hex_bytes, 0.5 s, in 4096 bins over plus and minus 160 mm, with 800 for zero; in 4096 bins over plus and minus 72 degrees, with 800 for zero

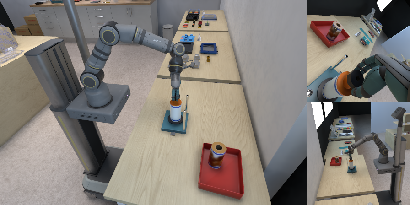R 80 523 691, 0 100 0, -23 0 -97, 33, tips 1 16 103, 20 62 105, 3 62 105. Base. Camera 708, -4 63 78, 100 6 0

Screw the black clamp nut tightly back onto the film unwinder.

8007FB7BE8077F87F335D86372B8057F28E97FC7FF8E07FE800800800
